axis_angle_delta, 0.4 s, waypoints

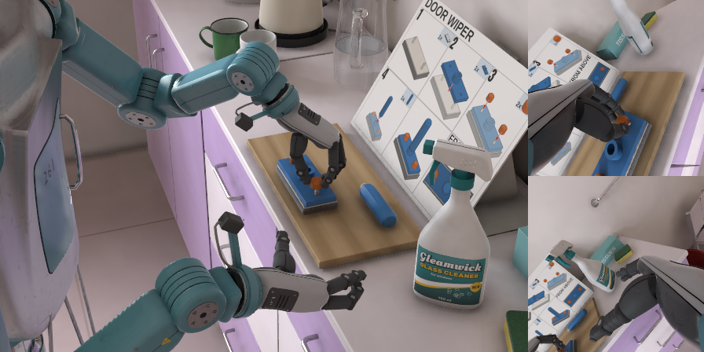R 520 -157 956, 36 91 -21, 85 -41 -33, 96, tips 15 -12 123, 21 106 124, 4 106 125. L 544 161 874, 3 1 -100, -98 22 -2, 14, tips 15 -30 125, 22 -61 126, 4 -58 125. Base. Camera 431 -1081 1710, 2 83 -55, 100 -3 -2

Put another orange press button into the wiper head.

right position: 0.0 0.0 0.0
left position: 0.0 -0.1 -0.1; rotation: 0.88 0.43 -0.20 0.2; gripper: 0.0; thumb: 0.2 -1.3 -0.3; index: -0.1 0.9 -0.3; middle: 0.0 0.2 -0.1
